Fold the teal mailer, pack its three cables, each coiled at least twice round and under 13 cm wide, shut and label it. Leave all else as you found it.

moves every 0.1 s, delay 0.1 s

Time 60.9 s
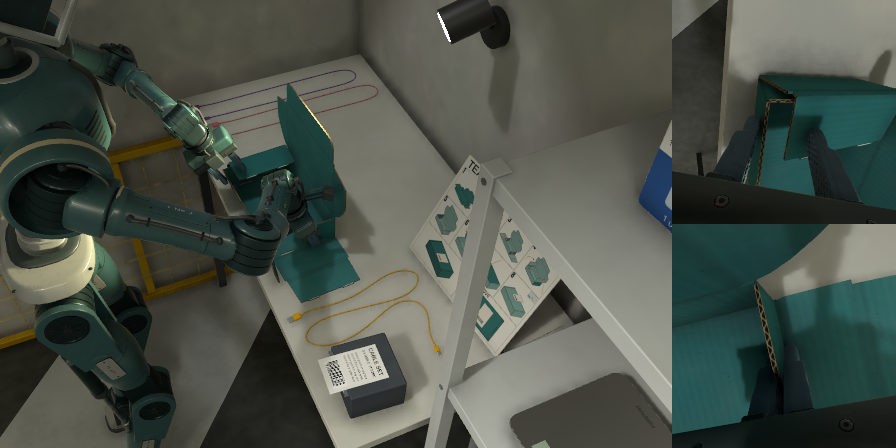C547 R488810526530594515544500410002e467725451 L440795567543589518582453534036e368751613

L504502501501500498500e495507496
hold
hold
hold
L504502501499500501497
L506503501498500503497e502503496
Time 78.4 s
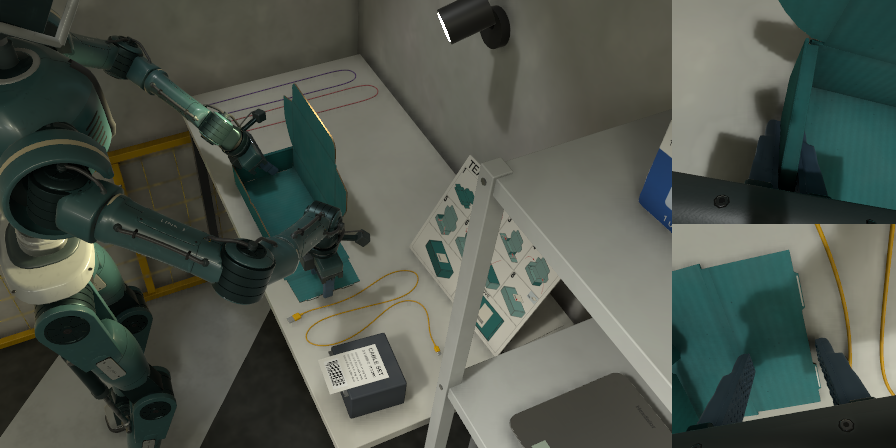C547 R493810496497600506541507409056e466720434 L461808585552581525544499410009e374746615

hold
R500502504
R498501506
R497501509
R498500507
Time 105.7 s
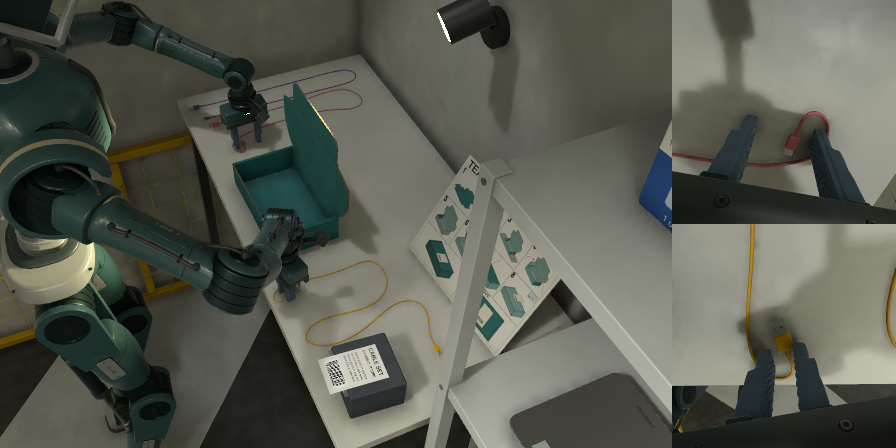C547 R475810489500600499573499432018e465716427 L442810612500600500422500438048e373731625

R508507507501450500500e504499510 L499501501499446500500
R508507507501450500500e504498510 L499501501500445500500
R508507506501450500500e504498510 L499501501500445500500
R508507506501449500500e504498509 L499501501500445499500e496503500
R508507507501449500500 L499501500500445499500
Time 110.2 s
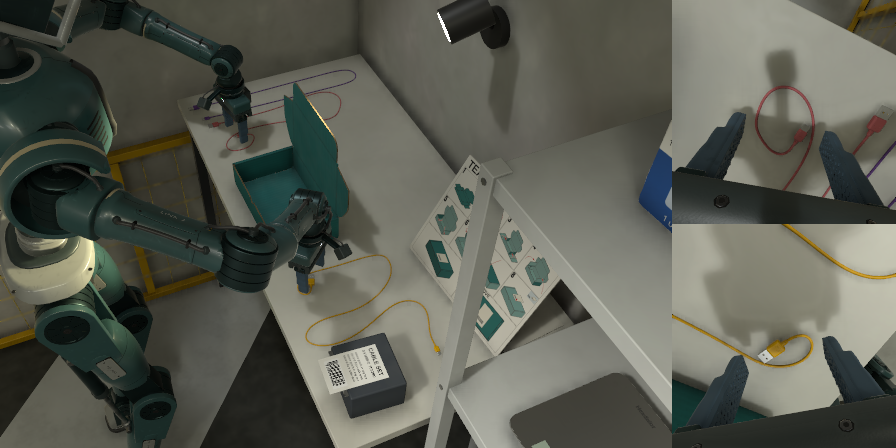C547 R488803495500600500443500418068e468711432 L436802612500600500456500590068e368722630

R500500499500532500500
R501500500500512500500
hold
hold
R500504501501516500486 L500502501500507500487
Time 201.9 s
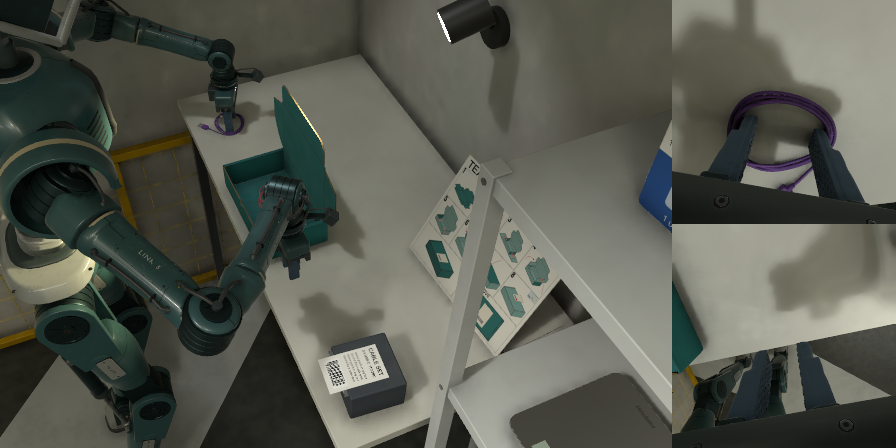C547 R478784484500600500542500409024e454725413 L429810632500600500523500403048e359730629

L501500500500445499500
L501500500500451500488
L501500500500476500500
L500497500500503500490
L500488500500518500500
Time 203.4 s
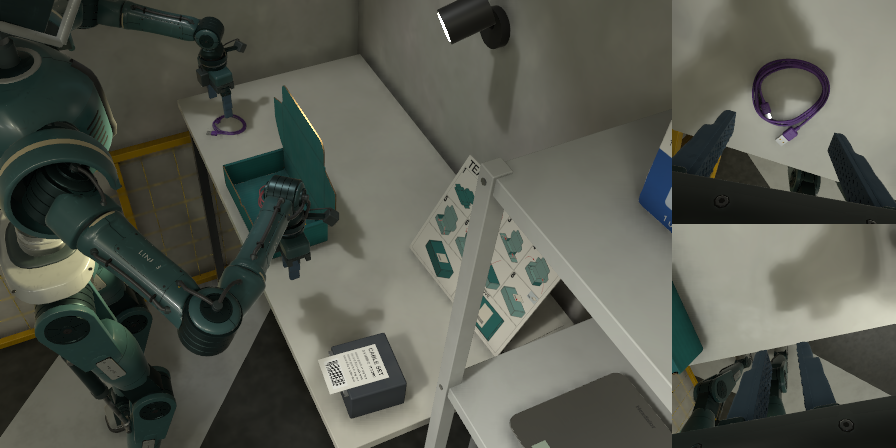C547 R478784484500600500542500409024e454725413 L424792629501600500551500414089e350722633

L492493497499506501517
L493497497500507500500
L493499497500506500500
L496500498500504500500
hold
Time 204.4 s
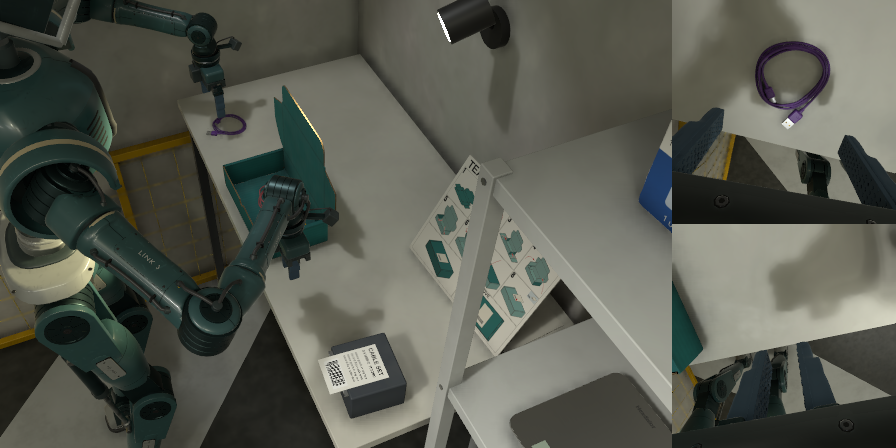C547 R478784484500600500542500409024e454725413 L422791628500600500553500415095e349721633

L512513501500477500472
L512512502500477500500
L513512502500477499475
L513512501500477499500
L513512501500477500479
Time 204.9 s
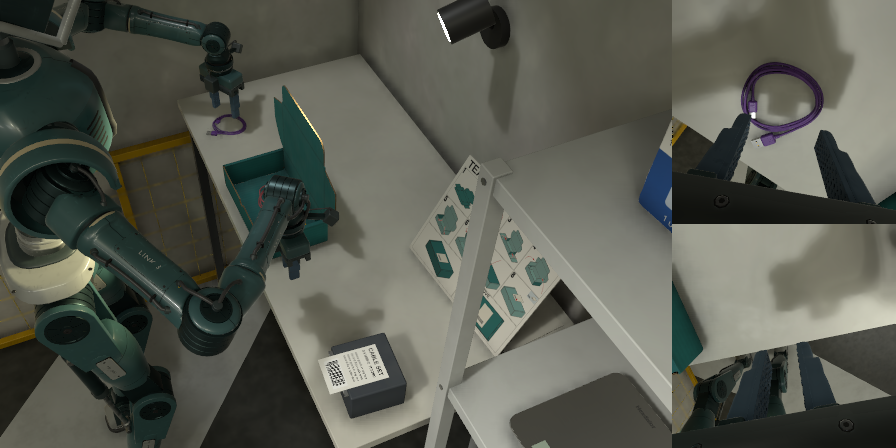C547 R478784484500600500542500409024e454725413 L429798628500600499584499446052e356727631

L513511501500477500500
L513511501500477500480
L513512502501477500500
L511513502501478500500
L507515501500487499500
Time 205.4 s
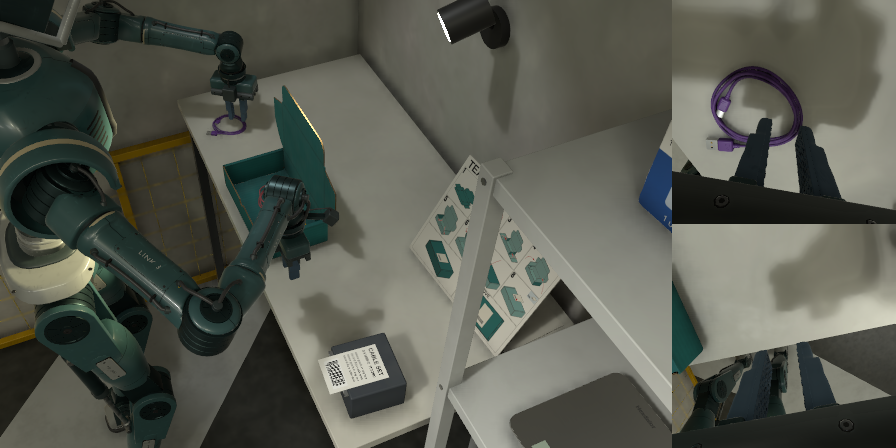C547 R478784484500600500542500409024e454725413 L436804629500600500599500487023e364732627

L502517500500496499497
L500514500
L500509500500500500480
L500505500
L498504500
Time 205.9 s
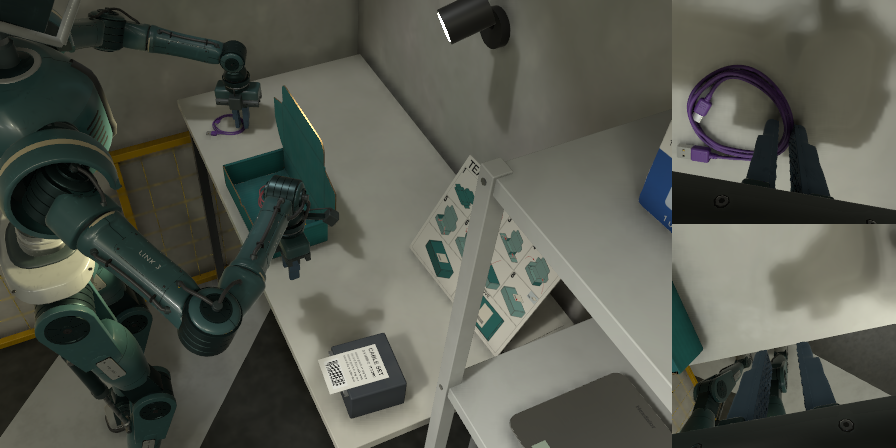C547 R478784484500600500542500409024e454725413 L438810629501600500600499491004e365735625

hold
hold
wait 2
L497504500
L498502500
L498493500
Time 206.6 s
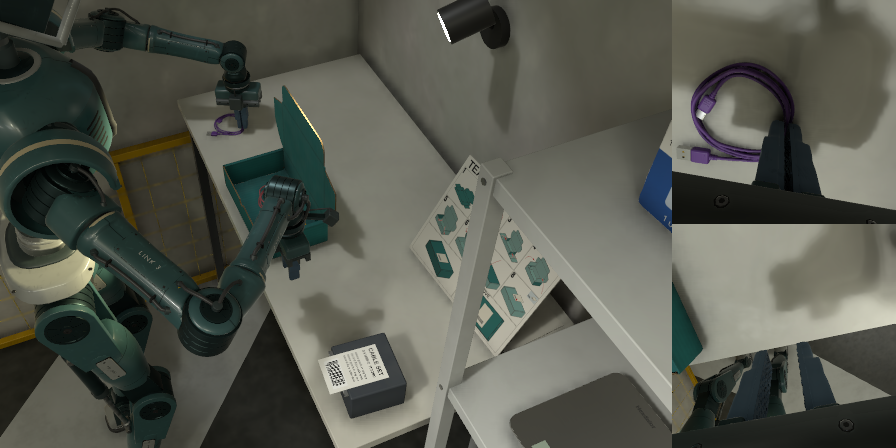C547 R478784484500600500542500409024e454725413 L438810629501600500600499491003e365735625

L498481500500501501500
L498468501500506500500e494484509
L496461501500512500500e492480511
L495457501500516500500
L494455500500518501500
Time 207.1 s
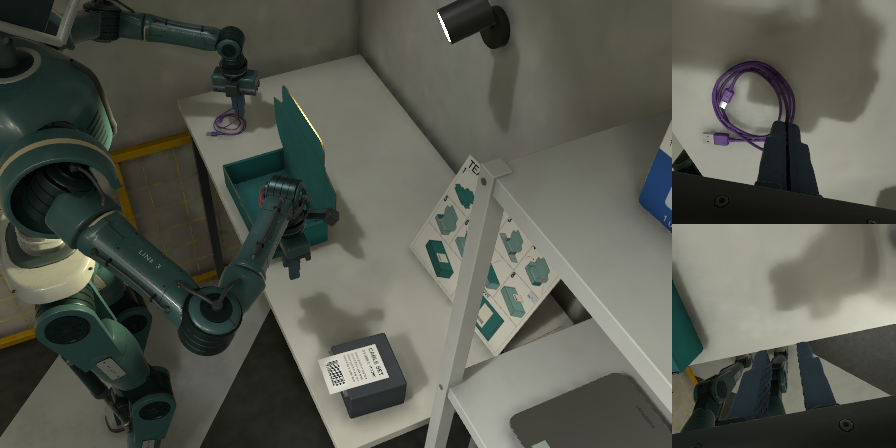C547 R478784484500600500542500409024e454725413 L436795630501600500598499479000e362727630

L494453500500518501500
L494453501499518500500
L494454501499518500500
L495457501500517501500
L497474500500511501500
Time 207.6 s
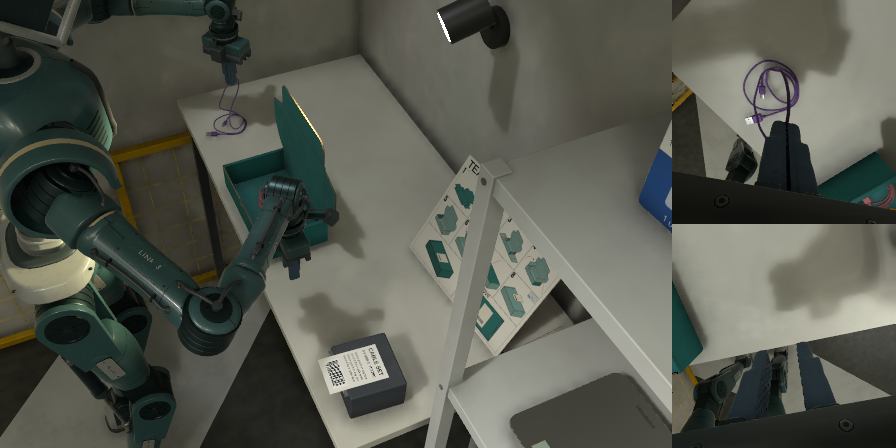C547 R478784484500600500542500409024e454725413 L433770630501600500585499447000e358718633

L499491500
hold
hold
hold
hold
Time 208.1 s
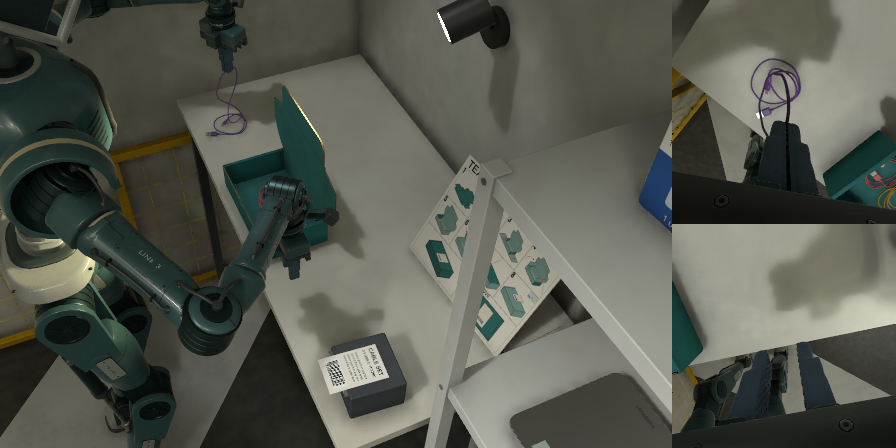C547 R478784484500600500542500409024e454725413 L432766630500600500581500441000e358717633

L501501500
hold
hold
hold
hold
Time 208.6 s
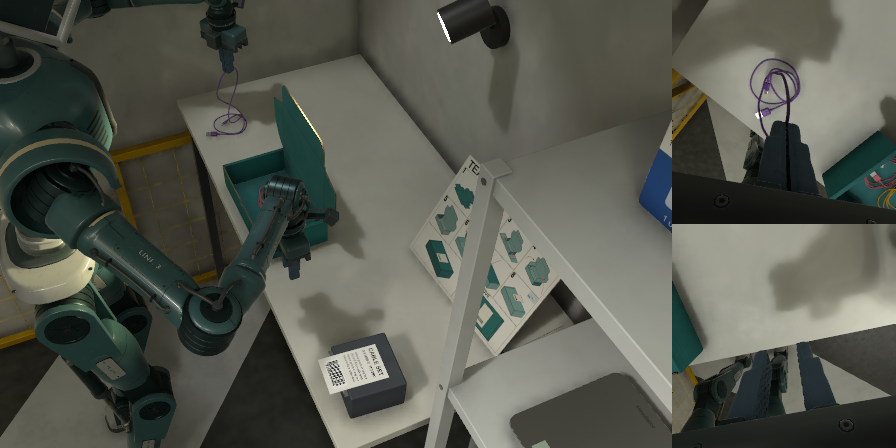C547 R478784484500600500542500409024e454725413 L432766630500600500581500441000e358717633

hold
hold
hold
hold
hold
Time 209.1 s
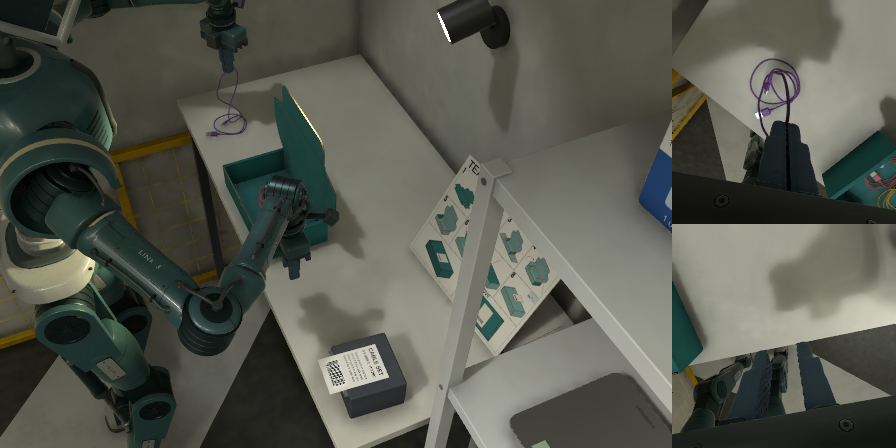C547 R478784484500600500542500409024e454725413 L432766630500600500581500442000e358717633

hold
hold
hold
L504512499500494500500
L508523499500487500500
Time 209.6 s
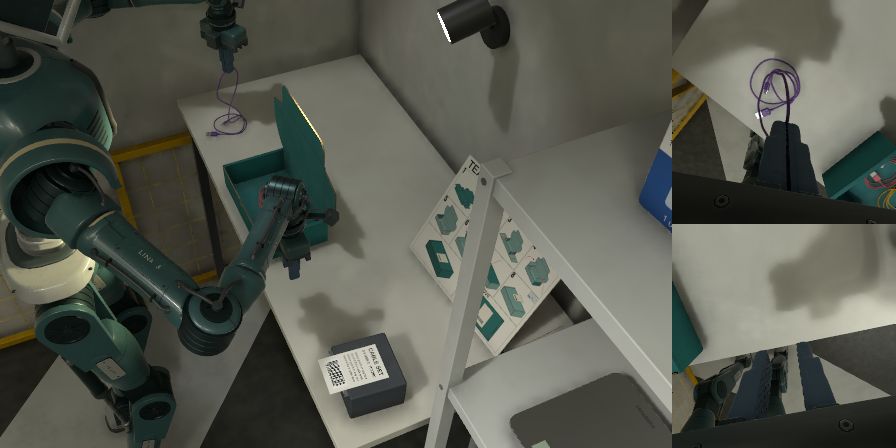C547 R478784484500600500542500409024e454725413 L433766630500600500582500442000e359718633

L510528499500485500500
L511528498500485500500
L510527498500485500500e509509495
L508526499500485499500
L506525500501488499500
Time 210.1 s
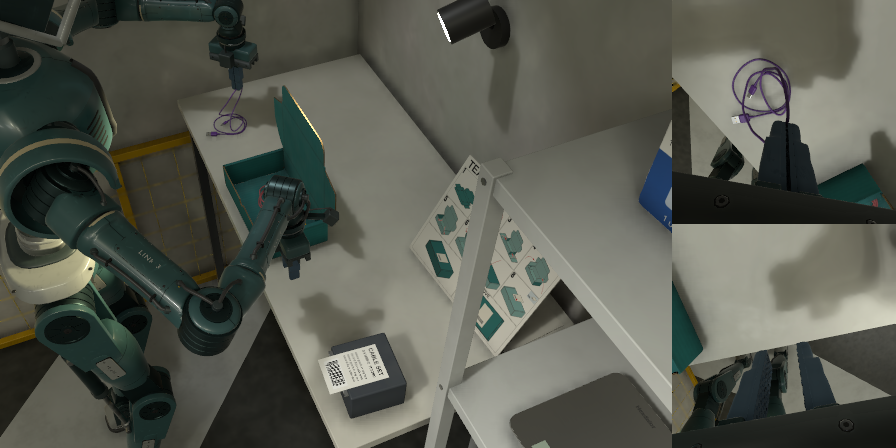C547 R478784484500600500542500409024e454725413 L438781629500600499595500468000e364724630

L504524500501491500500
L502524499500493500500
L501523500500493500500
L501523500500493500500
L501522500500493500500
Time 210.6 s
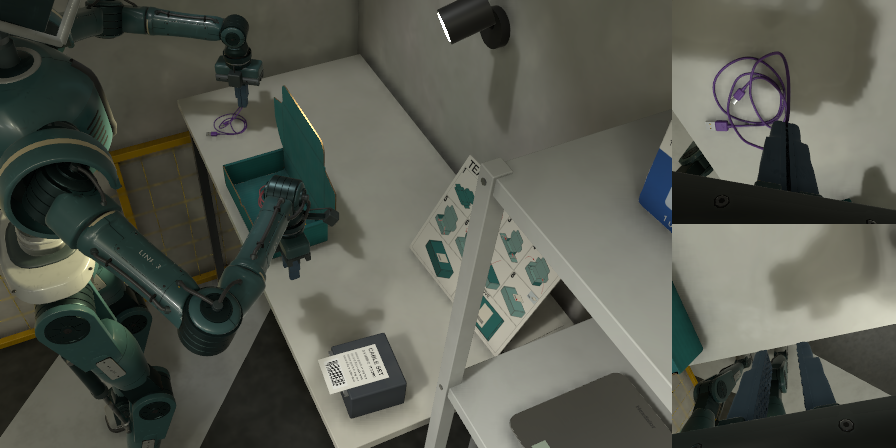C547 R478784484500600500542500409024e454725413 L440794629500600500599500484000e366729628

L499520500500495500500
L497517500
L497515501500499499500
L496515501
L496514500
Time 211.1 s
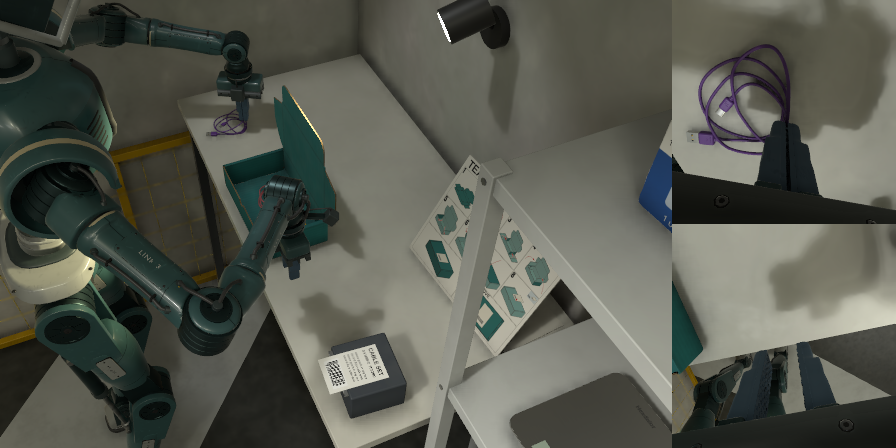C547 R478784484500600500542500409024e454725413 L439804629500600500600500491000e366733626

L496513500
L498507500
L499502500
hold
hold
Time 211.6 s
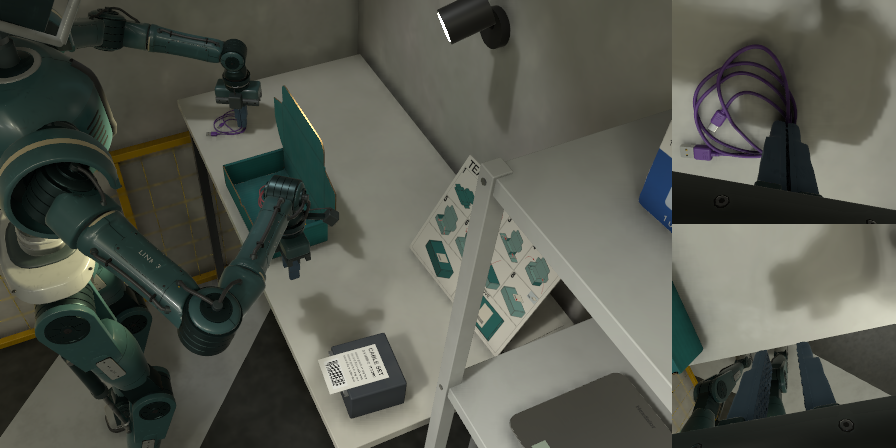C547 R478784484500600500542500409024e454725413 L437809629501600500600499491000e365734625

hold
hold
hold
L500499500
hold
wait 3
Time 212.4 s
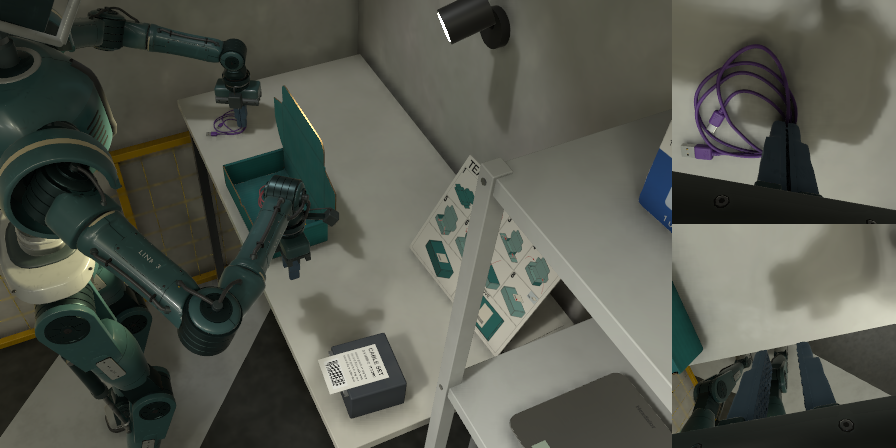C547 R478784484500600500542500409024e454725413 L437808629501600500600499491000e365734625

hold
L500500500500500500510
L500500500500500500508
hold
hold
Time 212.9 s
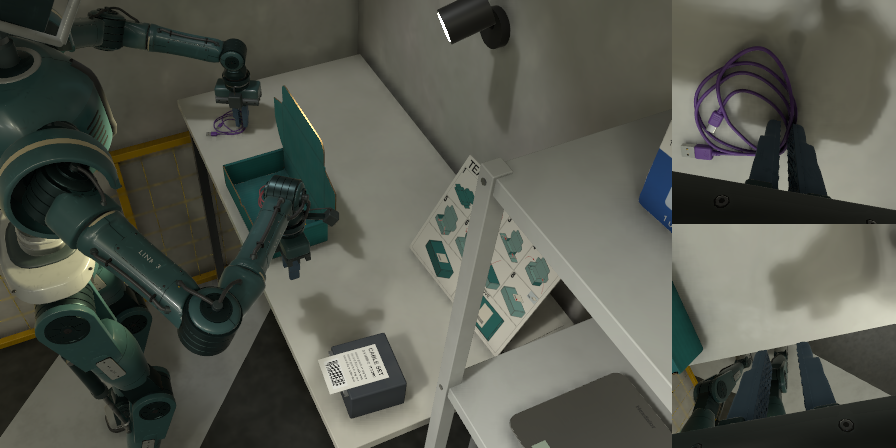C547 R478784484500600500542500409024e454725413 L437808629501600500600499491007e365734625

L500500500500500500507
hold
hold
hold
L500499500500500500510
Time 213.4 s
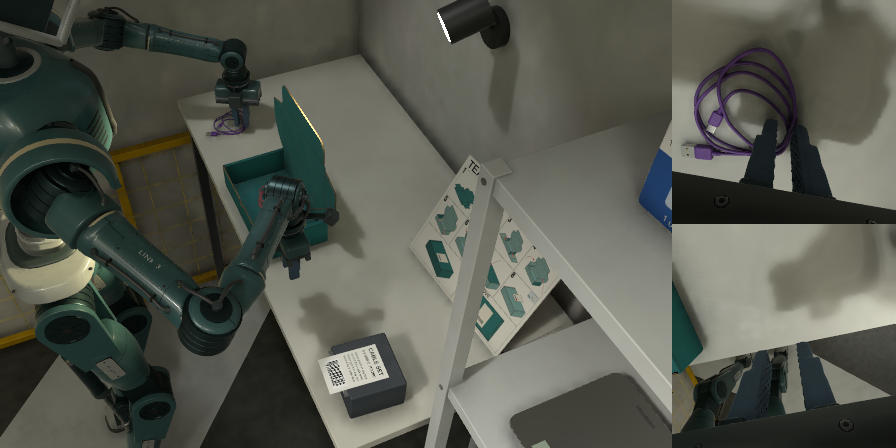C547 R478784484500600500542500409024e454725413 L437808629501600500600499491014e365734625

L500488500
L499476500500501500516e497487508
L495477498500505500500e493486509
L490485496500509500520e490493506
L488490495500511501500e488494505
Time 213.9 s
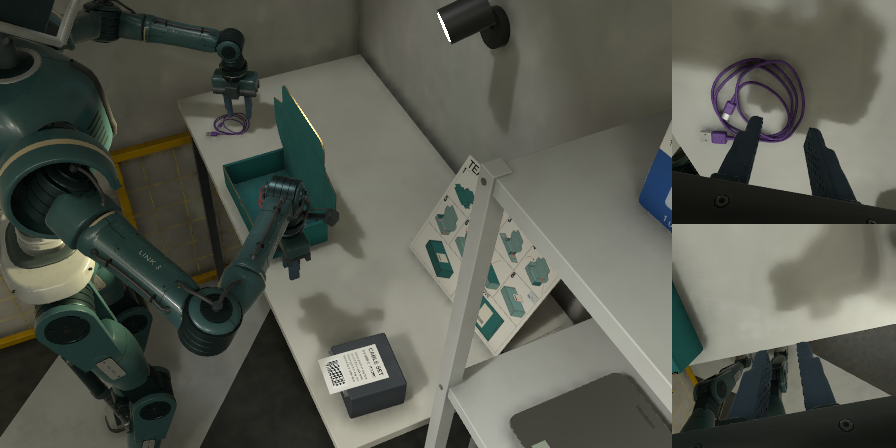C547 R478784484500600500542500409024e454725413 L435800628501600500599499483048e362730628

L488491495500511500519
L488491494500512500500
L487491494500512500520
L488491495500511500500
L488491495500511501520
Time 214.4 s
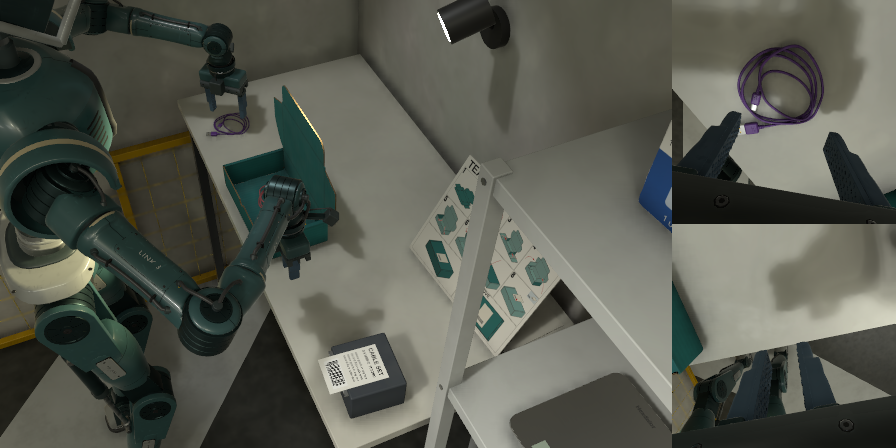C547 R478784484500600500542500409024e454725413 L428795625501600500593499462082e355726631

L488491494500512501500
L488490494500512500520
L488490494499512500500
L488491495499511500500
L492495497500507500500
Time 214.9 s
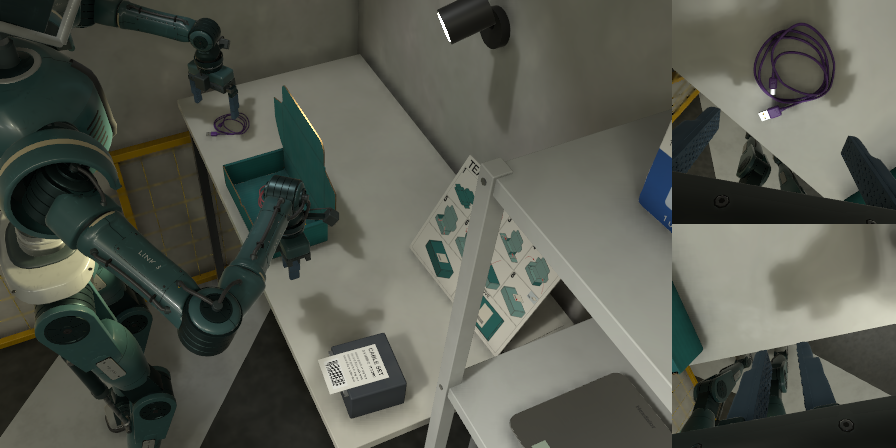C547 R478784484500600500542500409024e454725413 L422789622500600500582499443110e349722633

hold
hold
hold
L503504502500513500485
L505508504500525500471
L506510505500530501500
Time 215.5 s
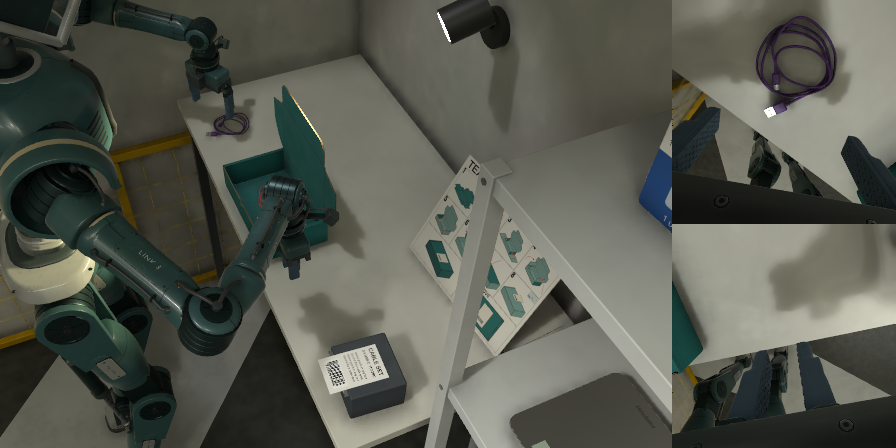C547 R478784484500600500542500409024e454725413 L422790623500600500572499431103e349722633

L507511505500530501467
L507510505500530500500
L506510505500531500471
L506510505500531500500
L506510505501530500474
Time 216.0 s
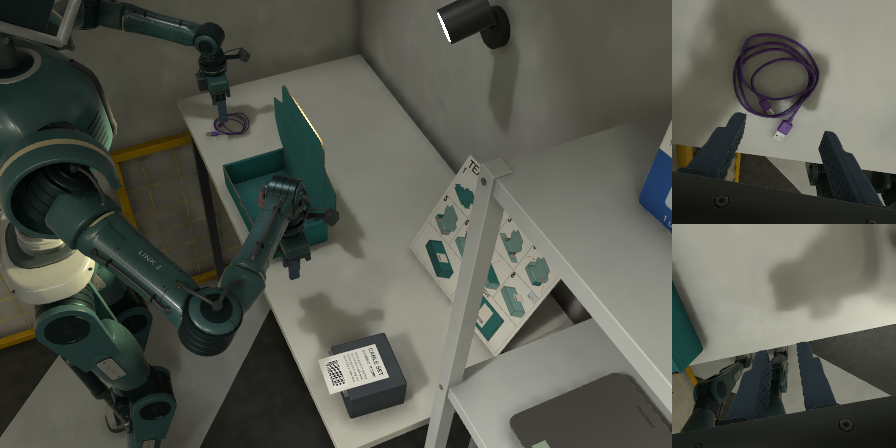C547 R478784484500600500542500409024e454725413 L425796625500600499523499403058e353725632

L506510504501530500500
L506510504500531500477
L506510505500531500500e508500499
L506510505500530500481e509499499
L506510505500530500500
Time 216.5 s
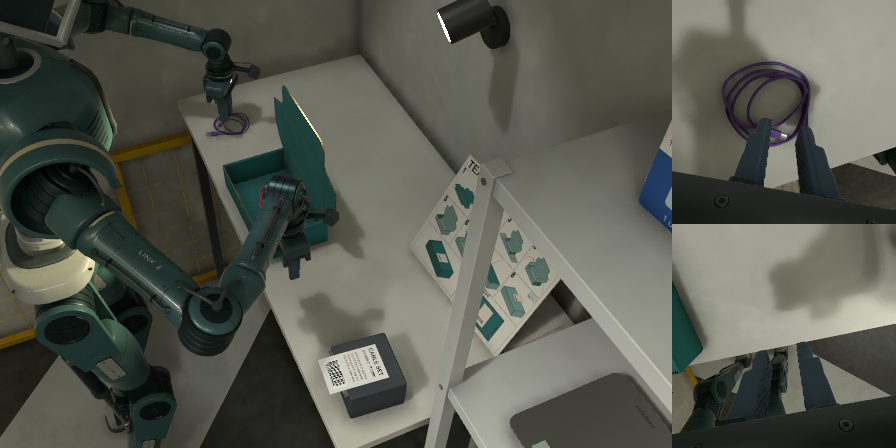C547 R478784484500600500542500409024e454725413 L428802628500600500467500406017e358725631

L505511505500529500500
L504514503500518500500
L501516501
L499514500
L500509500500500500515
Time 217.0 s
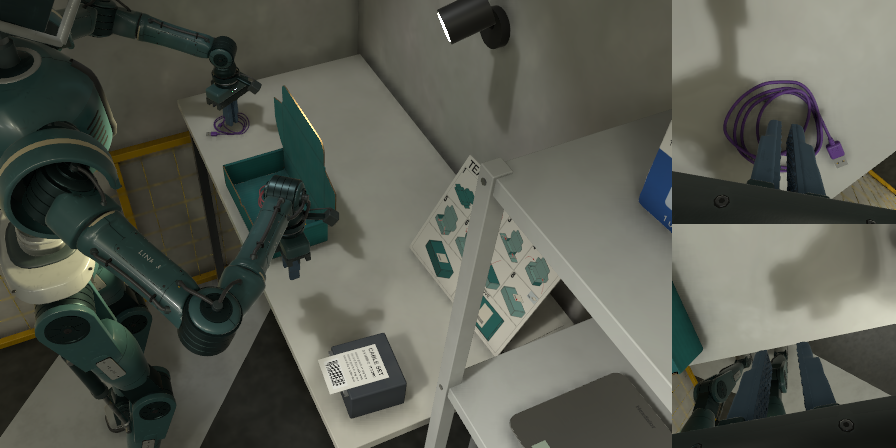C547 R478784484500600500542500409024e454725413 L430809629500600499438499421007e361728629

L500504500
hold
hold
L500500500501500500514
L500500500501498500500
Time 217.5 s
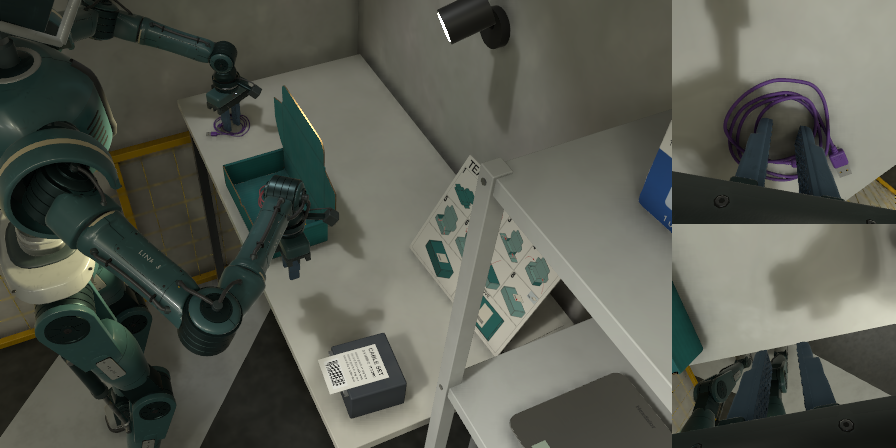C547 R478784484500600500542500409024e454725413 L430810629500600500438499421027e361729629

L500500500500496500517
L500500500499493500500
L500500500500491500500
L500500500500489500500
L500500500500488500500
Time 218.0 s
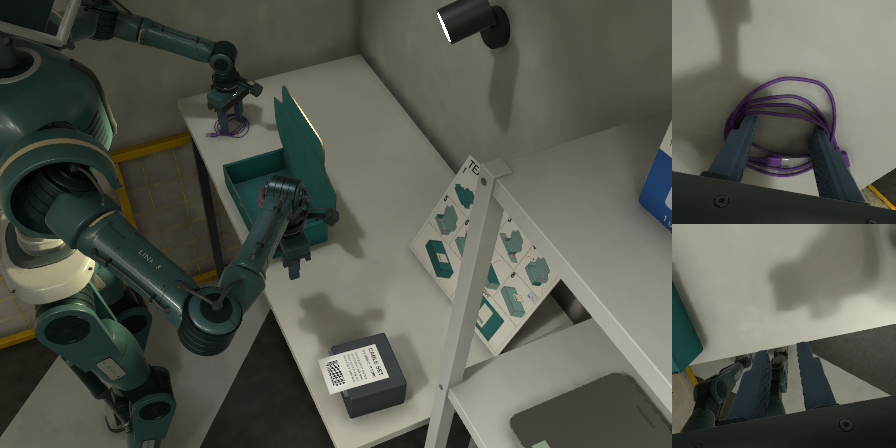C547 R478784484500600500542500409024e454725413 L430810629500600500448500415048e361729629

L500501500500488500500
L500500500500491500490
L501499500500496499490
L501497500500501499490
L500489500500502500496
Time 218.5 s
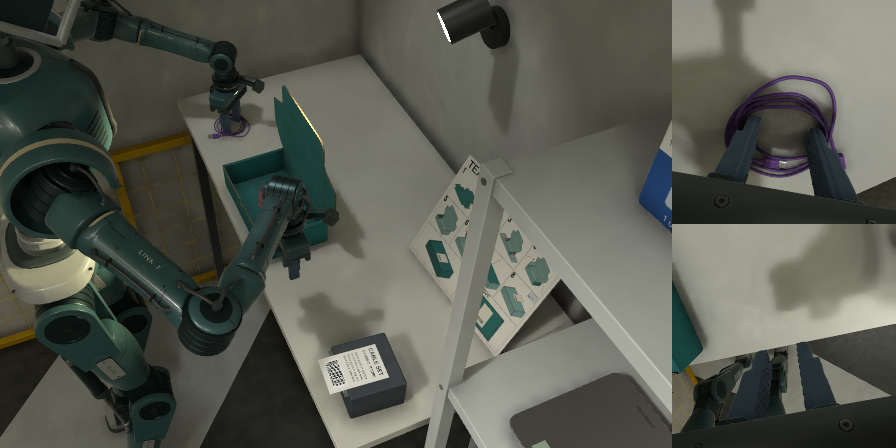C547 R478784484500600500542500409024e454725413 L430810629500600500461500408038e360729629

L499481500500500500509
L496481500500494500500
L493486499500489500519
L492488500500486500500
L491488499500485500517
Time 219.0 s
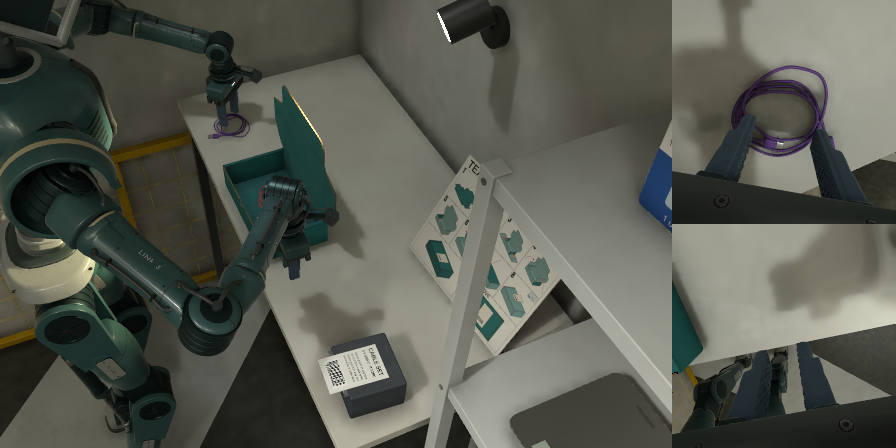C547 R478784484500600500542500409024e454725413 L428802629500600500470500405059e356726631

L491488499500485500500
L491489499500486500517
L491489500500486500500
L491488499499485500516
L492488499499485500500
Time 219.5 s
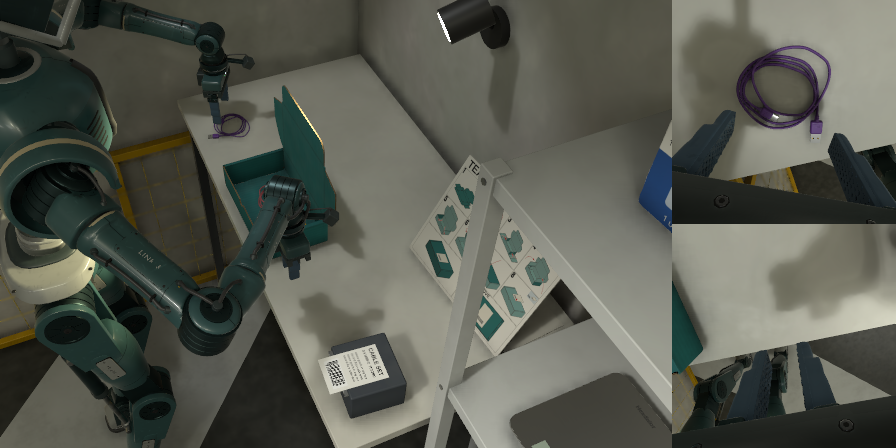C547 R478784484500600500542500409024e454725413 L423795629500600500498500400089e350723633

L492488499500486500516
L492488500500486500500e492491503
L492489500500487500500e492490503
L495493500500492500500
L498498500
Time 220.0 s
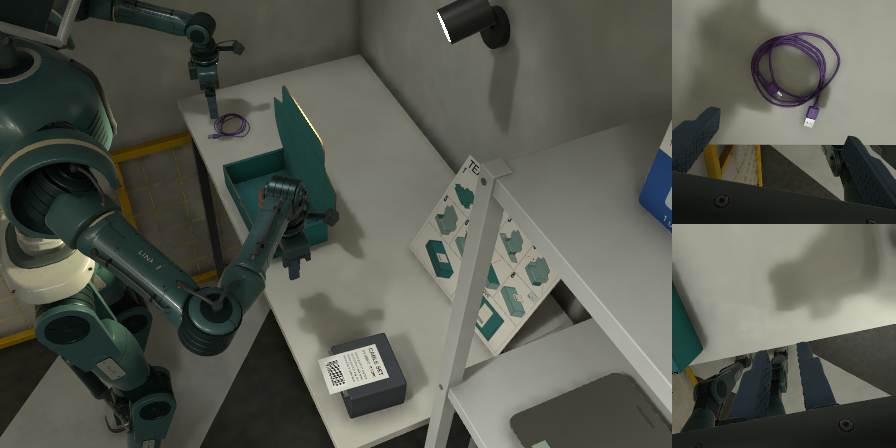C547 R478784484500600500542500409024e454725413 L419789628500600500523500403110e346719634

hold
hold
L505506497500501500487
L511512495500502500474
L513515494500503500500
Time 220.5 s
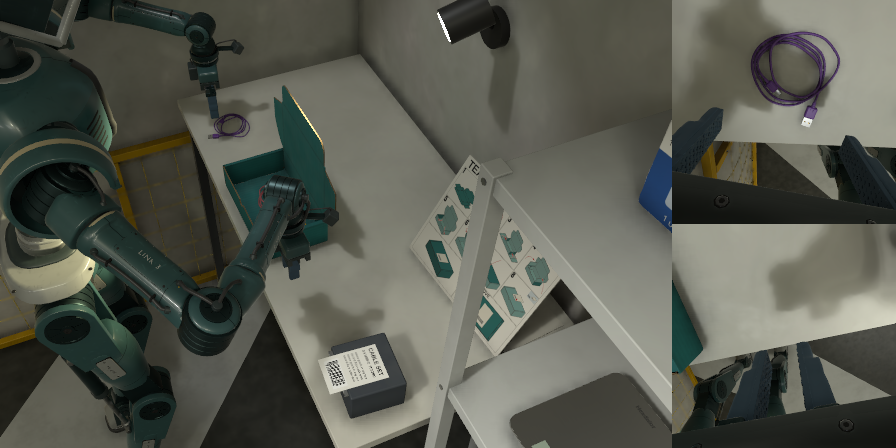C547 R478784484500600500542500409024e454725413 L421791627500600500523500403096e349720633

L512515494500503500474
L512515494500502500500
L512514494500502500479
L512514494500503500500
L512514494500503500483
